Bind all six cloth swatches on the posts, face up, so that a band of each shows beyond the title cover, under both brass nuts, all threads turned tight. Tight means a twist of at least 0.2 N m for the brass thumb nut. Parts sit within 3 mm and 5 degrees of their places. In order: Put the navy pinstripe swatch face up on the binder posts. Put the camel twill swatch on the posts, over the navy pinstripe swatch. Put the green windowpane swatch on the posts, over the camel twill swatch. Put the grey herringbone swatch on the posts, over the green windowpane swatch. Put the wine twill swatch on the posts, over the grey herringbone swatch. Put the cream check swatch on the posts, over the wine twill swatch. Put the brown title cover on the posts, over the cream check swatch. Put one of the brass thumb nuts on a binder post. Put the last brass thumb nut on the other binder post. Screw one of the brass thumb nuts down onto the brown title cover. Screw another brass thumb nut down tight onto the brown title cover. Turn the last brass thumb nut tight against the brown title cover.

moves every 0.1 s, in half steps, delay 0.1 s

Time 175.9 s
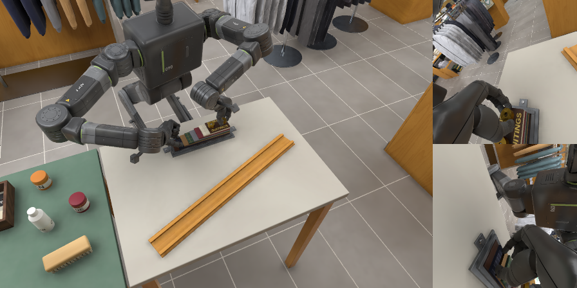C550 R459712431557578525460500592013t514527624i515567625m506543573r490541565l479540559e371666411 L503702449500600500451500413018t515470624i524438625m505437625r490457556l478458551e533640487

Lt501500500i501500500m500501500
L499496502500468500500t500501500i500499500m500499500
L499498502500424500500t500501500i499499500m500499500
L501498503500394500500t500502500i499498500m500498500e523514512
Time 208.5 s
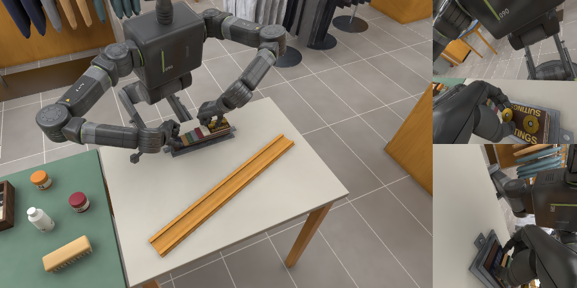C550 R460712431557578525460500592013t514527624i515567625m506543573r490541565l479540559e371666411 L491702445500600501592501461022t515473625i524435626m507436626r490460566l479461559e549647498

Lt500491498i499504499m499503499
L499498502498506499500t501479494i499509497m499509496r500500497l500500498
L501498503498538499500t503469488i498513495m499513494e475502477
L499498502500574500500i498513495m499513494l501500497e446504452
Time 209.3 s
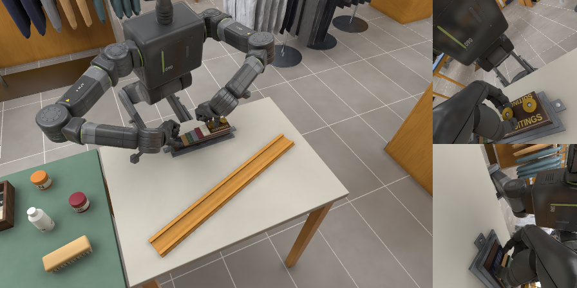C550 R459712431557578525460500592013t514528624i515568625m506543573r490541565l479540559e371666411 L491702445500600500538500408016t522470624i524437625m506440624r491460561l479461555e534649486

L501498503500600500500t492476491i498513495m500508496l500500498e443484470
L501498503500594500500t490478492i498513496m500507497r499499497l500499498e450464479
L501496503501562498500t489479492i498512496m500506497l500499498
L498498504501526498500t488480493
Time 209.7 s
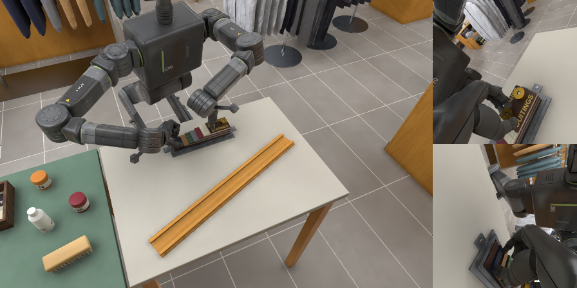C550 R459712431557578525460500592013t514527624i515567625m506543573r490541565l479540559e371666411 L491702445500600500479500402016t519469624i525437626m505440624r490459558l479460553e525645482

L503498503t492481493r500499499l500499499
Lm501506498l500499499
Lt492481493i497512496m501505498r500499499
Lt496490497i499506498m500503499
Lt501500500i501500500m499500500r500501500l500501501
L501496503t500501500i500499500m500499500
Lt500501500i500498500m500498500
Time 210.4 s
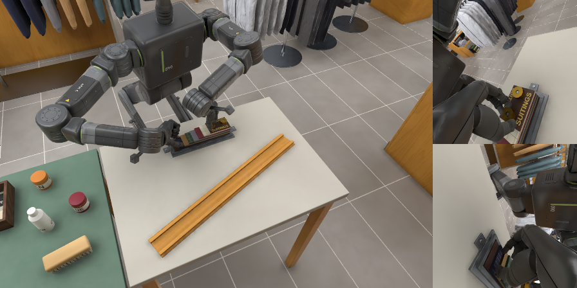C550 R459712431557578525460500592013t514527624i515567625m506543573r490541565l479540559e371666411 L491702445500600501477501403019t519472625i525436626m505439625r490459557l478460552e525645482

Lt499501500i500498500m501497500
Lt499502500i500497500m500497500
Lt498508500i500492500m501490500r500501502l501500502
Lt497508500i499493500m501488500r500500506l500500503
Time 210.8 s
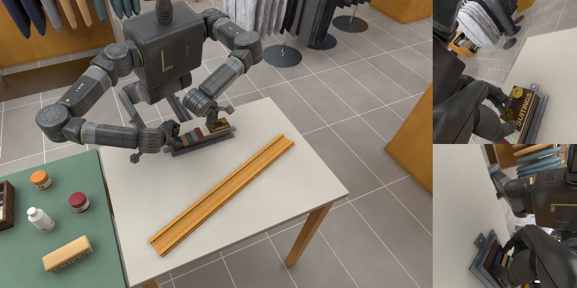C550 R460712431557578525460500592013t514527624i515567625m506543573r490541565l479540559e371666411 L491702445500600501477501403027t518475625i525432626m505434625r490460557l478460553e525644482

Lt497505500m501492500r500500505l500501503
Lr500500504l500500502
Lr500500502l500500502
Lr500500502l501500502
L501496503r500500502e497492501
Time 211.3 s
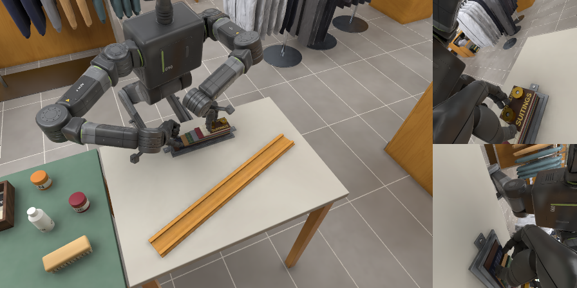C550 R459712431557578525460500592013t514527624i515567625m506543573r490541565l479540559e371666411 L491702445500600501477501403038t515480625i524427626m506426625r490460563l478460556e525644482

L501492503r500500502l500500502e496488500
L501484503r500500502l500500502e495482502
L499478502e493480501
L499472502e492474503
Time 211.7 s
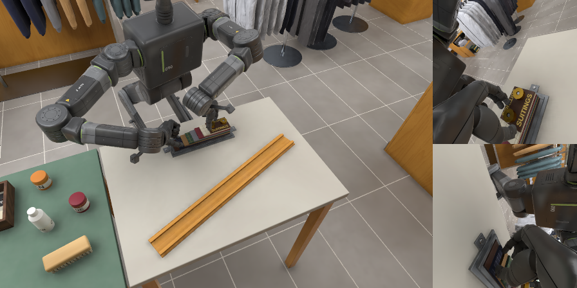C550 R459712431557578525460500592013t514527624i515567625m506543573r490541565l479540559e371666411 L491700445500600501477501403038t515480625i524427626m506426625r490460566l478460559e524641482

L499470502e491470505
L501476503e494478504
L501488503e496492500
Le498500499
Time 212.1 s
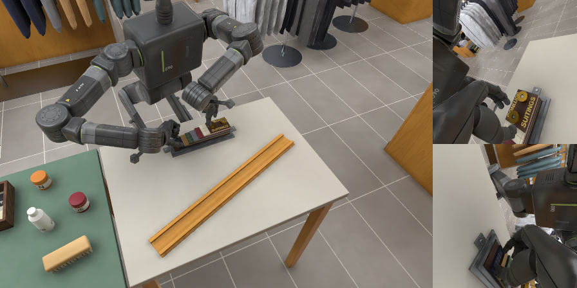C550 R459712432557578525460500592013t514527624i515567625m506543573r490541565l479540559e371666411 L491695445500600501477501403038t515480625i524427626m506426625r490460566l478460559e523637483

hold
hold
L499504502499454502500t500497500i500503500m500502501e523534501
L499512502500410500500t500496499i499503499m500501500
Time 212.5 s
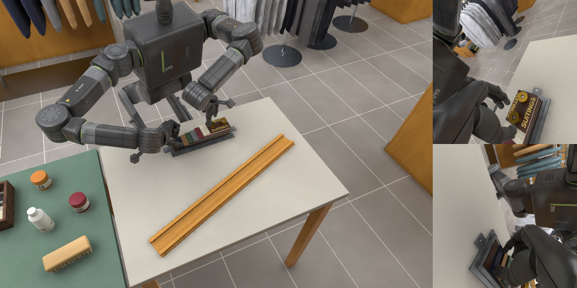C550 R459712431557578525460500592013t514527624i515567625m506543573r490541565l479540559e371666411 L491695445500600500479500402038t515480625i524427626m506426625r490460566l478460559e525639483

L504522502500386500500t501488498i499507499m500505499r500500498l501500499e563558520
L504522502500384500500t500498500i500502500m500501500r499500500l500501500e576554536
L501524503500384500500t500493499i500504499m500504499r500500499l500500499e581538549
L501522503500390500500t499505501i500497501m500500501r500500501l500500501e578518556
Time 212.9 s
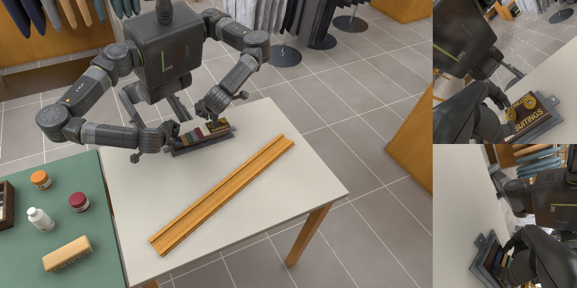C550 R460712431557578525460500592013t514527624i515567625m506543573r490541565l479540559e371666411 L491700445500600500554500416027t516473624i524432625m506429625r490460565l479461559e539649489

L501512503499430502500i500497500
L500504504499470502500t500505501
Li500499500
Lt500501500
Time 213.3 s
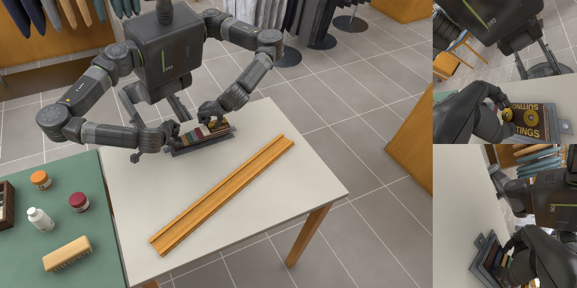C550 R459712431557578525460500592013t514527624i515567625m506543573r490541565l479540559e371666411 L491702445500600500584500446032t515477624i524430625m506430626r490460566l479461559e546649495

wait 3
L501500503
hold
hold
L501498503
hold
hold
Lt500494500i500505500m500506500
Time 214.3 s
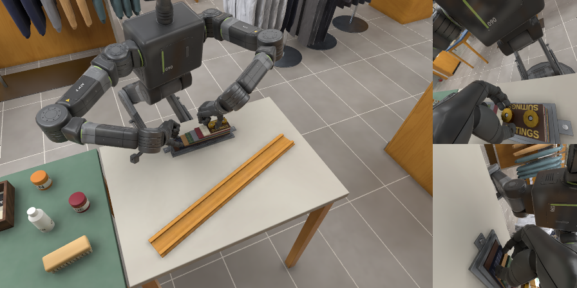C550 R459712431557578525460500592013t514527624i515567625m506543573r490541565l479540559e371666411 L491702445500600500584500445033t515477624i523429625m506430626r490460566l479461560e546650495

Lt500490500
Lt500495500i500505500m500506500
Lt500501500i500505500m500506500
L499498502i500505500
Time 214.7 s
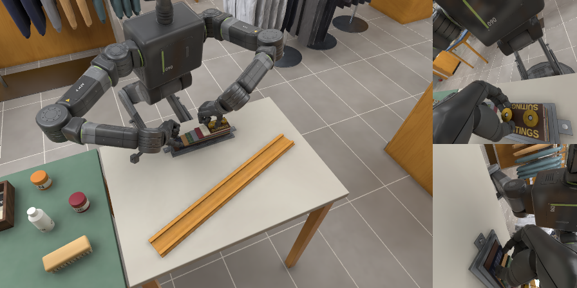C550 R459712431557578525460500592013t514527624i515567625m506543573r490541565l479540559e371666411 L492702445500600500584500445022t515473625i523435626m506436626r490460566l479461560e546650495

L499498502500508500500t501487496i500505498m500505497r500500499l500500499
L502498501500542500500t502474492i499508497m499509495r500500497l500500497
L502498501500580500500t504466487i498512495m499513493l501500497e441502454
L499498502500604500500t503469488i498514495r500500497
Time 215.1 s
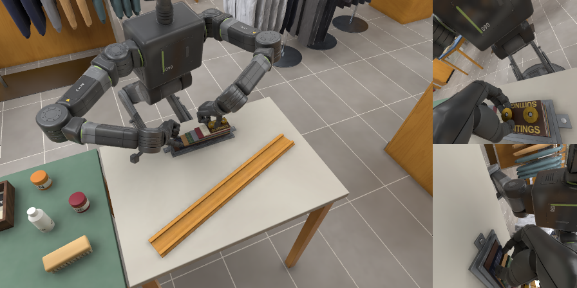C550 R460712431557578525460500592013t514527624i515567625m506543573r490541565l479540559e371666411 L492702445499600500566500425017t517469624i524437625m505438625r490460564l479461557e541650490

L498496504500608500500i497515495r500500497l501499498e427492452
L502498505500608500500t496472488i497516494l500500498e437486463
L504496506499602497500t491473489m501509495r500500497l500500498e447468476
L507496505499568497500t487475490m501508496r500500497l500500498
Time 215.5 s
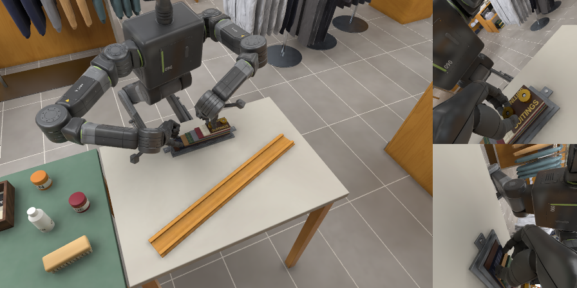C550 R459712431557578525460500592013t514527624i515567625m506543573r490541565l479540559e371666411 L491702445499600500499500400013t527466623i523437625m505441624r490460561l479460555e528648483

Lt485477491i499514495l500499498
L499498502500506500500t484478491i499512496r500499497l500499498
Lt483479491i499510496m501509496l500499498
Lt482480492i499509497m501508497
Rt501497500i500502500r500500501 Lt494490497i499505498m501504498
